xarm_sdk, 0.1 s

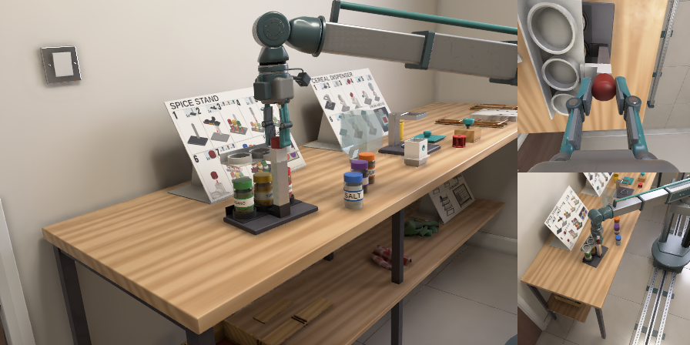R 723 -521 193, 0 0 -100, 4 100 0, 30. Base. Camera 1442 120 391, -69 -67 -27, -68 73 -7
arm.set_servo_cartesian([722.7, -521.2, 192.9, 179.7, 0.0, 177.5])
arm.set_gripper_position(262)
base.move(0.0, 0.0, 0.0)

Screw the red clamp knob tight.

arm.set_servo_cartesian([722.7, -521.3, 192.1, 179.7, 0.0, 145.0])
arm.set_gripper_position(177)
base.move(0.2, 0.0, 0.0)
